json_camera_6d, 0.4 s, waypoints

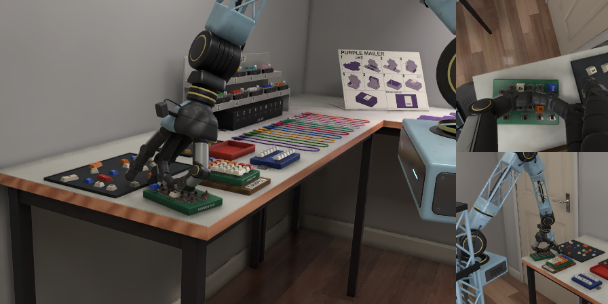R -110 71 1005, -30 95 -4, -70 -19 68, 0, tips 0 -11 156, 30 102 173, 0 7 159, -30 101 173. Camera 340, 4 -97 -24
{"arm": {"position": [-0.110, 0.071, 1.005], "rotation": [-0.642, -0.234, -0.730, -0.705, -0.195, 0.682], "gripper": 0.000, "thumb": [0.000, -0.011, 0.156], "index": [0.030, 0.102, 0.173], "middle": [0.000, 0.007, 0.159], "ring": [-0.030, 0.101, 0.173]}}

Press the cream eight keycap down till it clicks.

{"arm": {"position": [-0.141, 0.041, 1.025], "rotation": [-0.511, -0.204, -0.835, -0.824, -0.162, 0.543], "gripper": 0.017, "thumb": [0.000, -0.022, 0.158], "index": [0.030, 0.124, 0.157], "middle": [0.000, 0.019, 0.160], "ring": [-0.030, 0.125, 0.157]}}
